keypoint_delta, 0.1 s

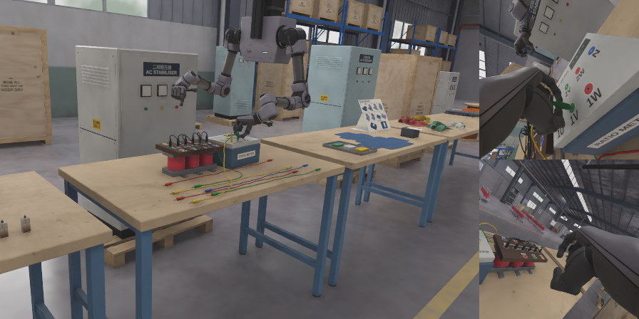R -310 268 2132, 4 80 -60, -3 -60 -80, 10, tips 16 29 109, 22 64 109, 5 44 74, -11 40 66, -27 37 59. L 10 400 1959, -47 86 -19, 73 26 -63, 1, tips 13 -33 108, 21 -53 109, 5 -45 62, -12 -43 56, -28 -40 51. Base. Camera 552, 2 26 97, 100 -7 0

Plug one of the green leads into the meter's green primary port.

R500500500500497497500503504t500501500m500500500r500500500l500500501 L501504500502503509509505503t505485494i499513492r500499500l500500500 B500500500
